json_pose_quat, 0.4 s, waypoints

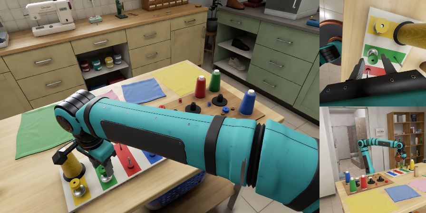R 451 114 75, 0 0 -100, 97 23 0, 48. Camera 68 211 579, 58 -53 -63, -71 -71 -6
{"arm": {"position": [0.451, 0.114, 0.075], "rotation": [0.001, -0.622, -0.783, 0.000], "gripper": 0.048}}

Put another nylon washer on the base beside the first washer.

{"arm": {"position": [0.438, 0.047, 0.105], "rotation": [0.002, -0.599, -0.800, 0.000]}}
